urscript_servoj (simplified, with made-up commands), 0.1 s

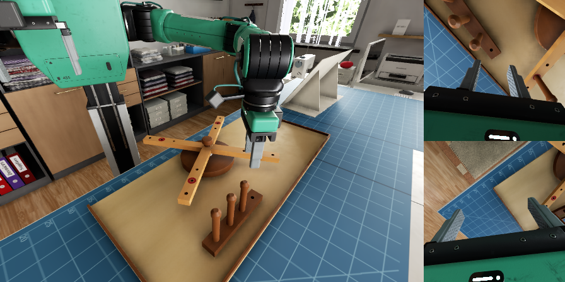R joints 105 24 -86 104 -74 97 -98, 496 -43 343, 0 0 -100, 0 100 0, 110. L joints 82 40 -80 68 -97 92 -84, 715 329 168, -1 0 -100, -93 37 1, 46. Torso joints 768. Base. Camera 1002 101 440, -76 34 -55, 41 91 0
right: servoj([1.8343, 0.4104, -1.4939, 1.8138, -1.2909, 1.6936, -1.7123])
right: rq_move(0)
left: servoj([1.4303, 0.7010, -1.4024, 1.1942, -1.6888, 1.6136, -1.4721])
left: rq_move(149)
set_torso([0.768])
set_base([0.000, 0.000, 0.0000])

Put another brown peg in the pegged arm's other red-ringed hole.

right: servoj([1.8347, 0.4096, -1.4936, 1.8144, -1.2903, 1.6935, -1.7107])
left: servoj([1.4291, 0.6055, -1.4089, 1.0826, -1.7044, 1.5920, -1.4886])
set_base([0.000, 0.000, 0.0002])
